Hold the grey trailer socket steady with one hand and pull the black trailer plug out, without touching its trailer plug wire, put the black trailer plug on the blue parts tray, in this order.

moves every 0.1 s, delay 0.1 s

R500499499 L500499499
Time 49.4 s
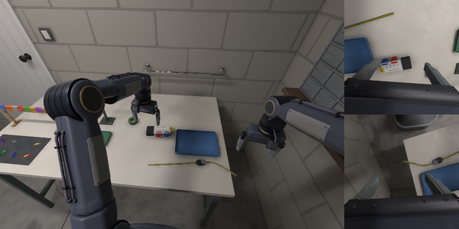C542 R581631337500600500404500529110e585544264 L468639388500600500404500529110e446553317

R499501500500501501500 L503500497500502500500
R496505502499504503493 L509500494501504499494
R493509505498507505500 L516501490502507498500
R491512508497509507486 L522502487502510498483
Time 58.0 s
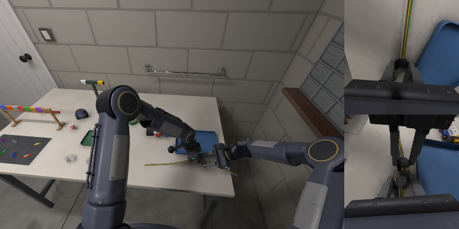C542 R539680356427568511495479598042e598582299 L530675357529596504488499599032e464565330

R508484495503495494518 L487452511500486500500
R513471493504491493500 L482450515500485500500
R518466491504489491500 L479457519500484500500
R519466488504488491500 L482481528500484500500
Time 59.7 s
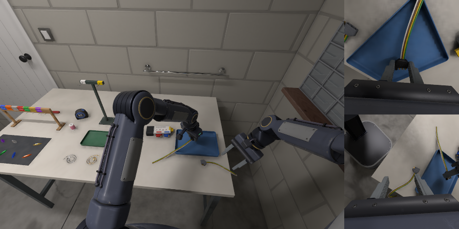C542 R560649338452587496448475582060e591552275 L530672388521596520432499573032e474568331

hold
L499499498
hold
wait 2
L505506505
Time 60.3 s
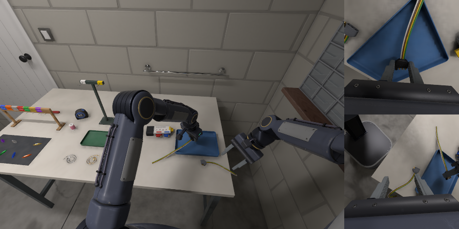C542 R560649338452587496448475582060e591553275 L530672388521596520432499573032e474568331

L510512509
L509517508
L506517505
L502514502500500499500
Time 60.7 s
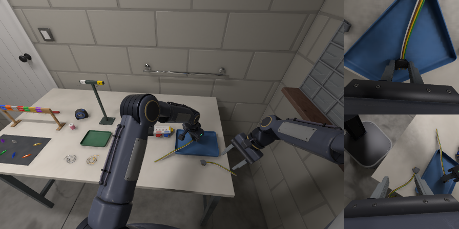C542 R560649338452587496448475582060e591553275 L533677391521596520432500573032e477573333

L501509501
L500503500
hold
hold
L499500498500500500533
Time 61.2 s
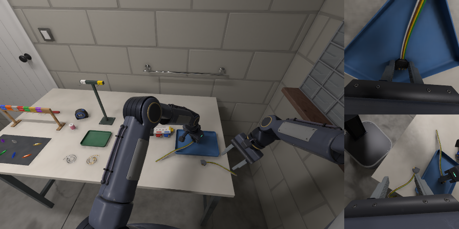C542 R560649338452587496448475582060e591553275 L533680392522596520432500573032e478576335

hold
hold
hold
L500500500
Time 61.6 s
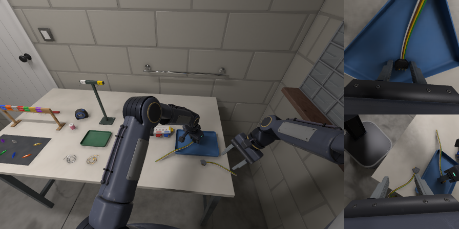C542 R560649338452587496448475582060e591553275 L533681391522596520432500573049e478576335

hold
hold
hold
L499493499
L499483499
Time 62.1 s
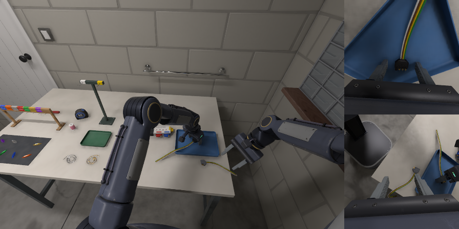C542 R560649338452587496448475582060e591553275 L533681391522596520432500573065e478576335

L497470499e490487495
L493459499
L487452499
L483452498
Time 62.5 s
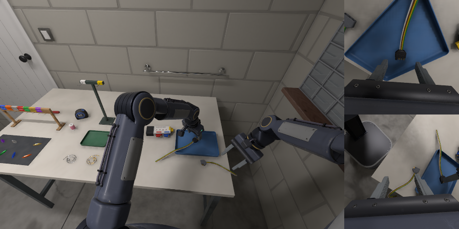C542 R560649338452587496448475582060e591553275 L531667391522595520432500573065e474570332

L480459499
L482470499
L487482499
L495492499
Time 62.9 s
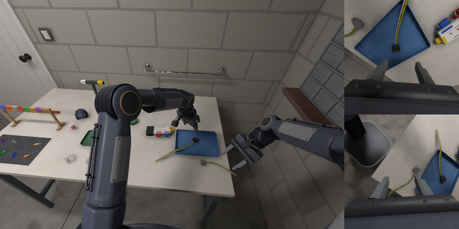C542 R560649338452587496448475582060e591553275 L524651391522595520432500573065e466561326

L499498499
hold
hold
hold
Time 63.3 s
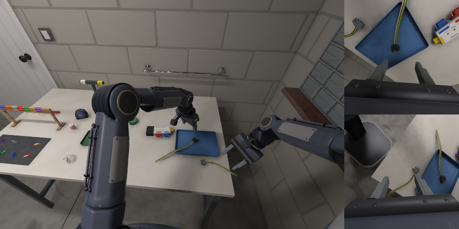C542 R560649338452587496448475582060e591553275 L523651391522596520432500573065e464560326

hold
hold
hold
hold
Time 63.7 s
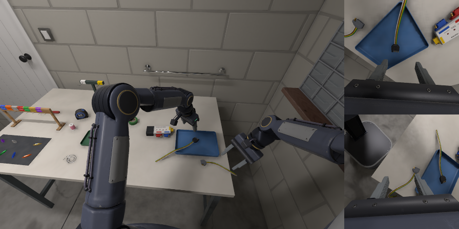C542 R560649338452587496448475582060e591553275 L523651391522596520432500573065e465560326

hold
hold
hold
hold
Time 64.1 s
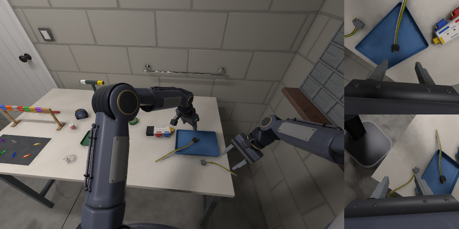C542 R560649338452587496448475582060e591553275 L523651391522596520432500573065e465560326

done
